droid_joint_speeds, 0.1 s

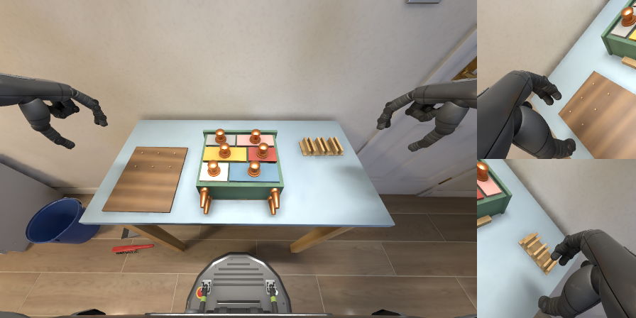R joints 147 88 -106 123 99 -82 19, 380 -344 230, 0 0 -100, 94 33 0, 55, tips 15 12 125, 24 81 125, 6 82 125, -10 40 66, -22 39 59. L joints 136 86 -97 122 99 -81 18, 389 336 229, -1 0 -100, -94 35 1, 60, tips 15 -9 124, 23 -84 126, 6 -85 126, -10 -40 66, -22 -39 60. Torso joints 211. Base. Head 0 46. Camera 132 0 468, 60 0 -80, 0 -100 0

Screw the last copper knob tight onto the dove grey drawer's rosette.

done
